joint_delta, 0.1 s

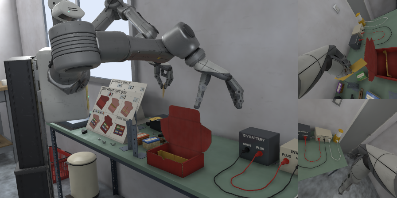R joints -41 105 46 133 70 -67 71, 495 -473 380, 0 0 -100, 94 -34 0, 104, tips 9 -10 133, 25 112 135, 7 113 135, -11 113 131. L joints 127 59 -112 126 -105 51 -103, 502 96 347, 4 11 -99, -93 36 0, 0, tips 17 -43 135, 25 -57 136, 6 -58 135, -11 -47 60. Torso joints 783. Base. Camera 61 -1326 613, 24 95 -22, 96 -26 -5

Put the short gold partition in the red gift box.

Rt500500500i500500500m500500500r500500500 L486473525482506453435500t498481493i498511496m500507496r500501500
